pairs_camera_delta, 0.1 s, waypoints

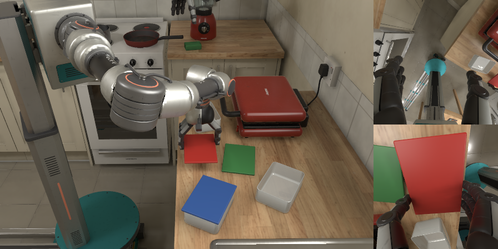R 43 56 1083, 1 82 57, -100 1 0, 100, tips 0 -59 145, 23 59 147, 0 59 147, -23 59 147. L -5 -465 1361, 1 82 57, 47 50 -73, 126, tips 0 76 145, 23 -74 147, 0 -74 147, -23 -74 147. Base. Camera 719, -1 -82 -57

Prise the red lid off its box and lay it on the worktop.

R: position x=+0 y=+17 z=+12 rotation rx=-0.4 ry=-0.9 rz=-0.7 grip=-14 thumb thumb_x=+0 thumb_y=+25 thumb_z=+0 index index_x=+0 index_y=-12 index_z=+1 middle middle_x=+0 middle_y=-13 middle_z=+1 ring ring_x=+0 ring_y=-15 ring_z=+1 | L: position x=+0 y=+0 z=+0 | base forward=+0 left=+0 turn_left=+0.0
